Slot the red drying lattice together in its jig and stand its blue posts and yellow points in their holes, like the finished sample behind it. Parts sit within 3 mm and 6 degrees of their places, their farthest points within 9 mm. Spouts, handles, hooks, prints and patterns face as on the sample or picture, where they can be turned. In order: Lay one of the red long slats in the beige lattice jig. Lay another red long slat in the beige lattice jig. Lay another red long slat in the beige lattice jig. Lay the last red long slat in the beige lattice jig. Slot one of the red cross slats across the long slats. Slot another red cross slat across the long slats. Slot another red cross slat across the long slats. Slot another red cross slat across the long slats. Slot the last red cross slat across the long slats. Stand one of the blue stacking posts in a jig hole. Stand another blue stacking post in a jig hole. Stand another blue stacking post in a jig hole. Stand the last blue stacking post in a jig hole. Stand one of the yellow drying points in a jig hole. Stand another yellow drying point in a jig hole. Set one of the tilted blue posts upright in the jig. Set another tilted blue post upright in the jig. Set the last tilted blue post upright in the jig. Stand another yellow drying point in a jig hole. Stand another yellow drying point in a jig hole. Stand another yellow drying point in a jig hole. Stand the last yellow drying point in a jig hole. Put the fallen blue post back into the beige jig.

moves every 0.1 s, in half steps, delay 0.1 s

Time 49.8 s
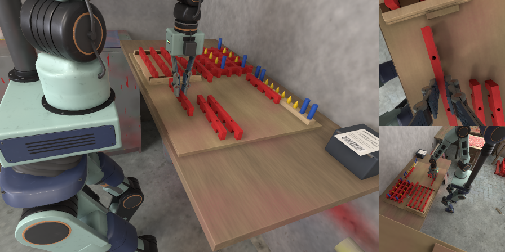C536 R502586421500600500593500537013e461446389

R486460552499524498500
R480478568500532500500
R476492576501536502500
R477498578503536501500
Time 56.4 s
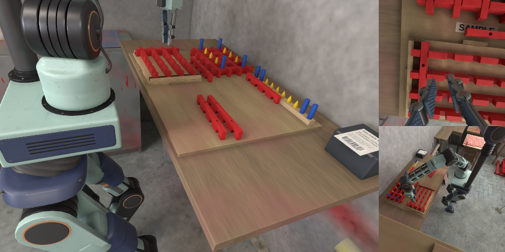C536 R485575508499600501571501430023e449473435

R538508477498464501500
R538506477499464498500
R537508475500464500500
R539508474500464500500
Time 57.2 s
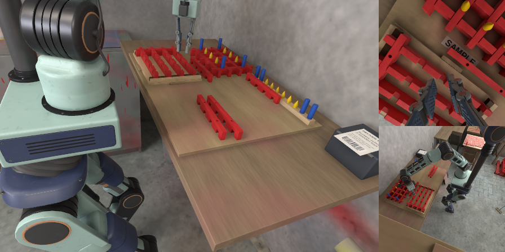C536 R502578497499600500597501477023e461470430

R537508475500464500500
R540508476499464498500
R538506477499464498500e519498494
R539508474500464500500e521500493
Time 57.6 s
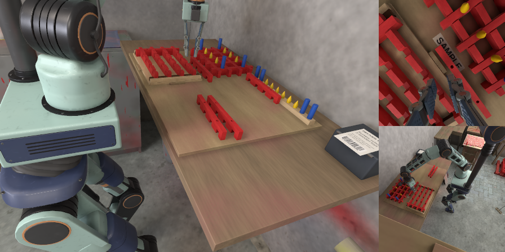C536 R511580492500600500600500505023e467469428

R537508475500464500500
R534506478500468500500
R527504482500474500500
R520504487500480500500
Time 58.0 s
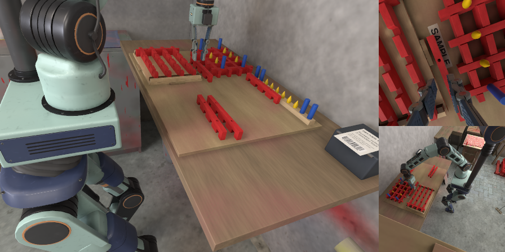C536 R519581487500600500595500530023e472469426

R512504493500488500500
R507504497
R502506499500498500500
R500504500
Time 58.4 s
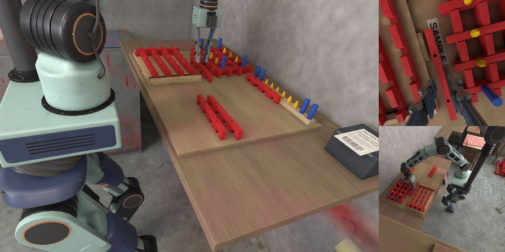C536 R521582486500600500593500537023e475469425

hold
hold
R500506500
R500514500
R501524502
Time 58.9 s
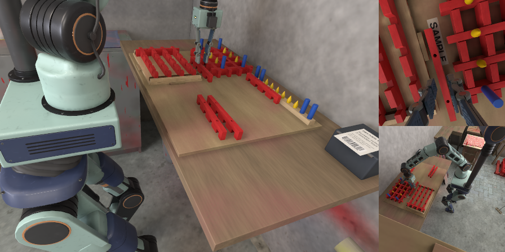C536 R521583486500600500593500538023e475469425

R501526502499500498500
R500522500
R499514498
R500508500
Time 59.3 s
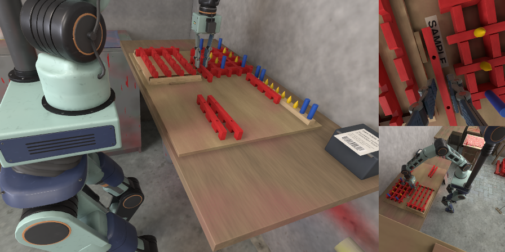C536 R521588486501600500593500538023e476471427

hold
hold
R500500500500500500477
hold
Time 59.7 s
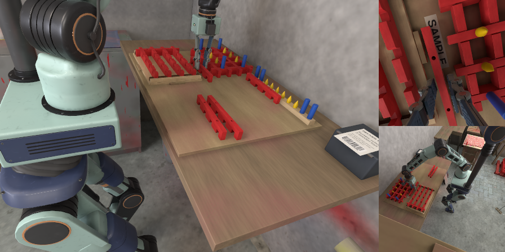C536 R521589486501600500593499538023e476472427

hold
hold
hold
hold
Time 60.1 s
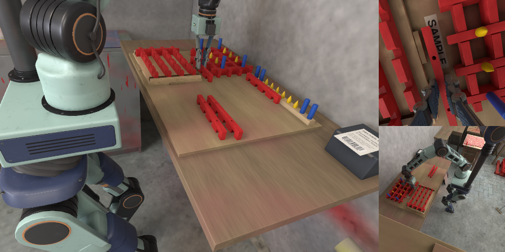C536 R521589486501600500593499538013e476472427

R500498500
R500486500
R498472501
R493456503500494500500
R485450506498484501500
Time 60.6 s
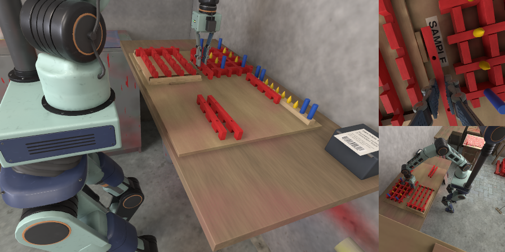C536 R521585486501600500592499538013e475470426

R475460509498474501500
R469478514500468500500
R467492514501466502500
R467498514499464503500
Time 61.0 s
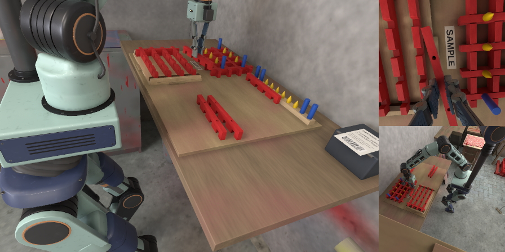C536 R515578488500600500583500556013e473467423

R468498512500464500500
R466500513500464500500
R466500513500466500500
R467500514500464500500e489498505
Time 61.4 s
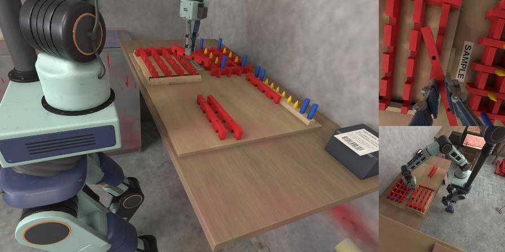C536 R508577491500600500564500577013e472466423

R465498515500464500500
R465500515500464500500
R467500514499466503500
R466500513499466503500
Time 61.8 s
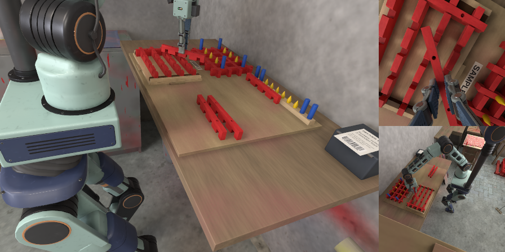C536 R500577494500600500541500591013e470466423

R466500513500464500500
R464498513500464500500
R467498514500464500500
R467500514500464500500
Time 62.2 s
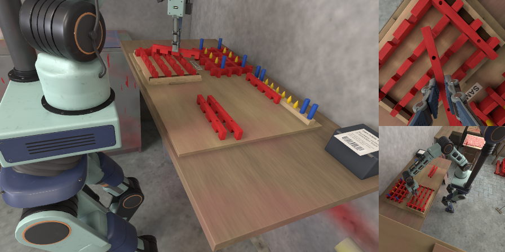C536 R493577497500600499516501599013e469466424

R467500514500464500500
R467500514500464500500
R464500513501464502500
R466498513501466502500
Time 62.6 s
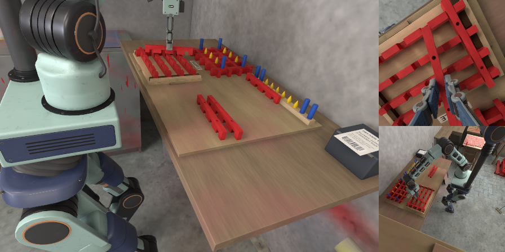C536 R486577500501600499488501599013e468466425

R471498513500470500500
R476500510500474500500
R482500508500482500500
R489500505500488500500
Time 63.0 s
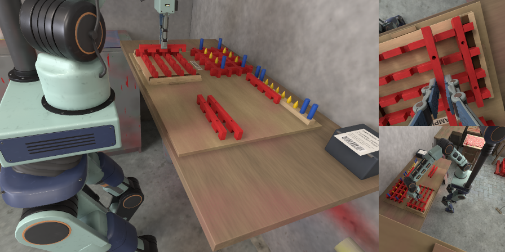C536 R480577502500600500467500594013e467467425

R495504502
R497506499e493502505
hold
R500500500500500500500
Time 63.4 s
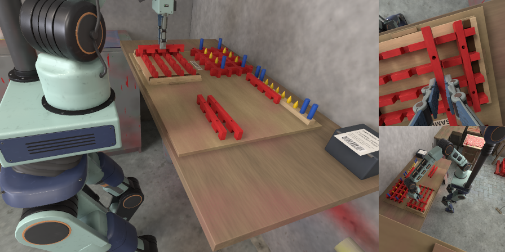C536 R478578503500600500463500593013e467467426

hold
hold
R500504500
R498510501503498501500
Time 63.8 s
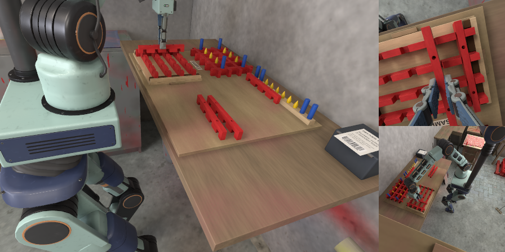C536 R478578503500600500463500593013e466467426

R498516501
R500520500
R500524500
R503526501
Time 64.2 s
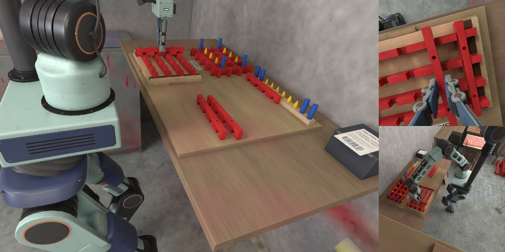C536 R478581503500600501462499593013e467468427

R503526501
R503526501
R503526501
R503528501
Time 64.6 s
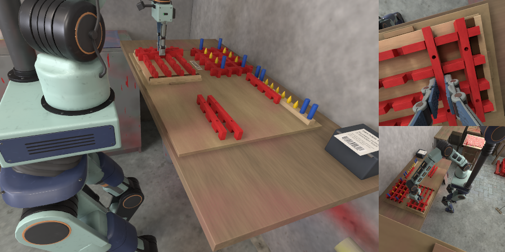C536 R478585503500600501463499593013e467469428

R503532501
R503536501
R503532501
R503524501
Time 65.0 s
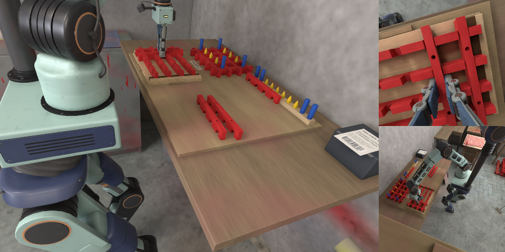C536 R478587503500600501463499593014e468470429

R503512501
R503504501
hold
R501502502
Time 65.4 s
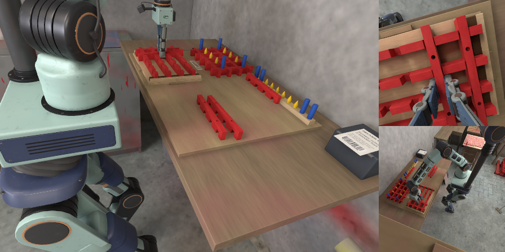C536 R478587503500600501463499593013e468470429

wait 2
R503504501500500500510
R503504501500500500509
hold
R500498500
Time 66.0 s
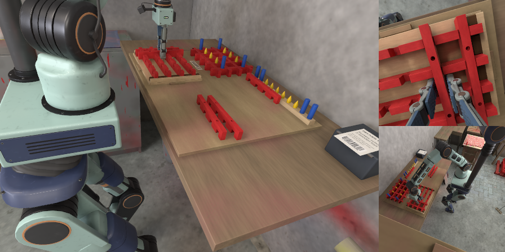C536 R478588503500600501463499593022e468470429

R500490500
R500476500
R500462500
R500452500
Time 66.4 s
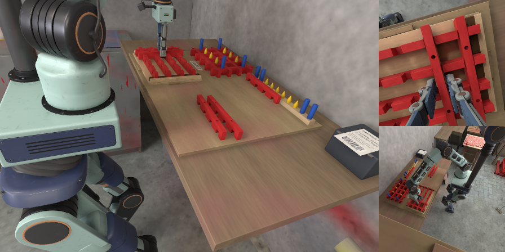C536 R478584503500600501463499593022e468469428

R511460504500500500478
R532480514
R550498520498500501500
R556504523496500500500
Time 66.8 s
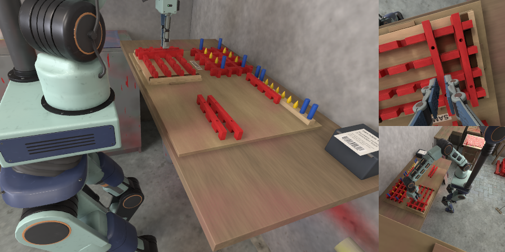C536 R483577505500600501463499593007e468468426

R541508519
R519516509
R505528502e498510510
R499540498
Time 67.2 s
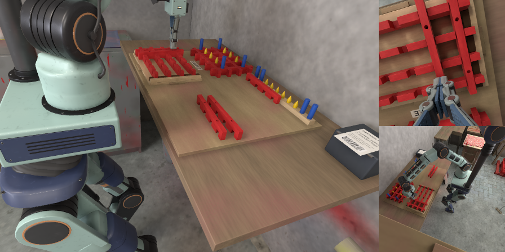C536 R490580508500600499463501593000e473474430

R500540500
R500536500
R500540500
hold
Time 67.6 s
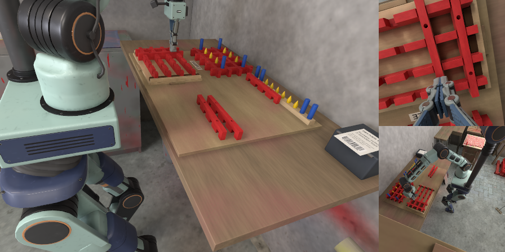C536 R490582508501600500463500593000e472475432

R500534500
R500524500
R500512500
R500498500
R500488500498500501521
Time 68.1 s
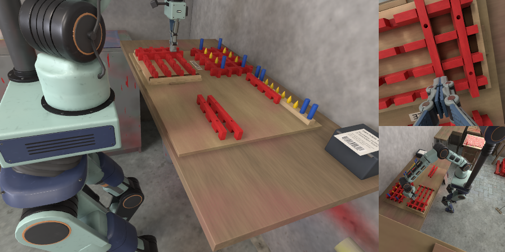C536 R490582508500600500463500593000e472474431

R500482500500500500500
R498484501
hold
R500500500
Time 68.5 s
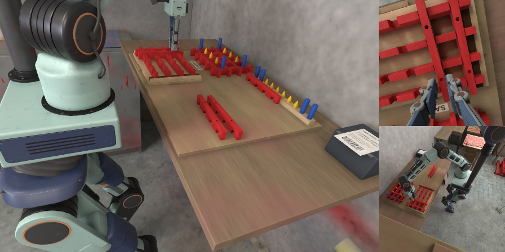C536 R490579508500600500463500593025e472473430

hold
hold
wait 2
R488500497500500500473
R474500490
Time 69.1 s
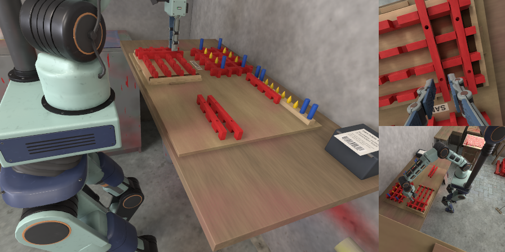C536 R490579508500600499463501593027e472473430

R458500484
R445498478
R434498474
R432498473
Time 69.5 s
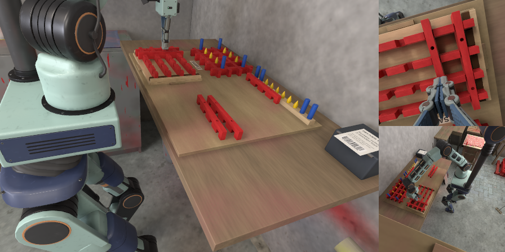C536 R480579504500600500463500593000e468469428

R434500474
R445498478e470482487
R460498485
R476500491
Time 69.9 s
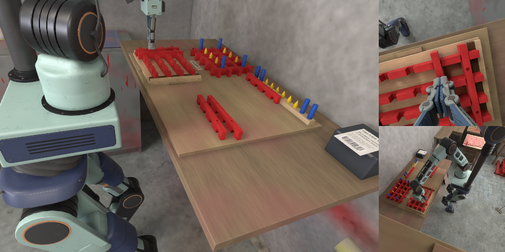C536 R467579499501600500462501593000e462464424

R489504496
R496508500
R500512500
R500518500
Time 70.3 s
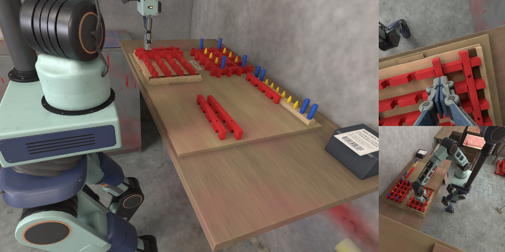C536 R464580498500600499463501593000e460463424

R500526500
R500532500
R502530499
R502528499
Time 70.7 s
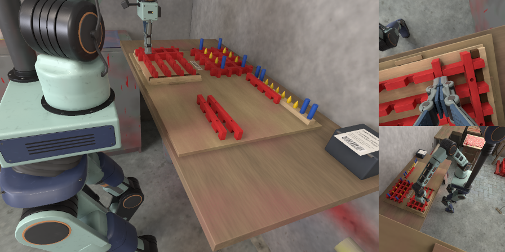C536 R464584498500600500463500593000e461465425

R502530499
R502528499
R502520499
R502508499
R502494499
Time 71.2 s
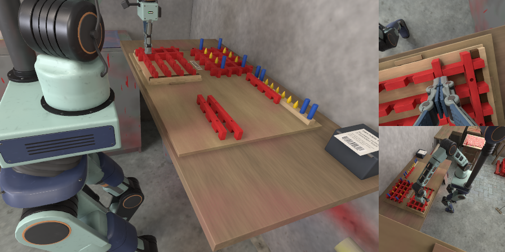C536 R464584498500600500463500593000e461465426

R502480499500500500521
R500474500
R498480501
hold
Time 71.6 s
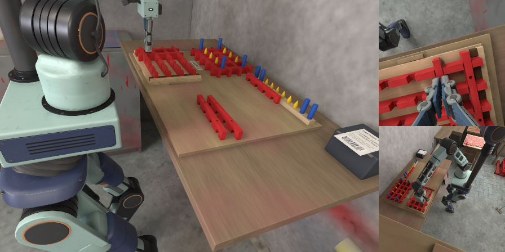C536 R465581498500600499463501593008e461464424

R500498500
hold
hold
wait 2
R508500488500506500500
